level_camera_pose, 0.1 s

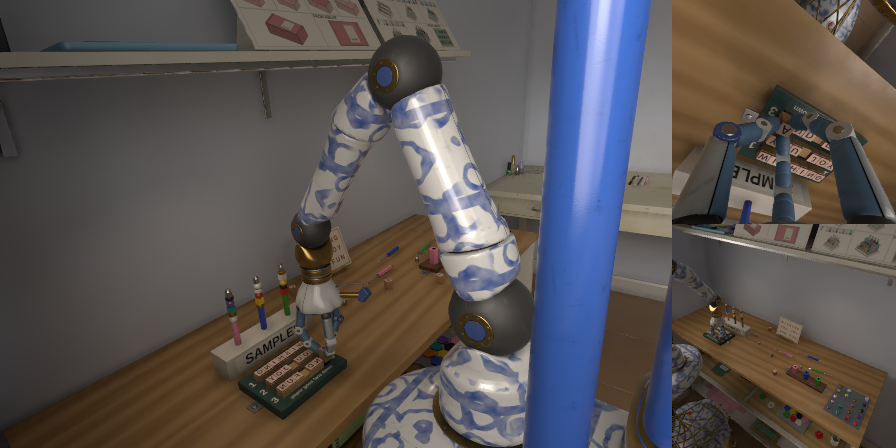R -67 493 697, 0 100 -5, -64 -3 -76, 15, tips 0 -14 145, 15 7 145, -14 7 145. Base. Camera 546, -3 32 95, 100 9 0
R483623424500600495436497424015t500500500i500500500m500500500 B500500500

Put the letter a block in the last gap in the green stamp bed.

R483624424499600495436496423000t500504498i490497496m511497495
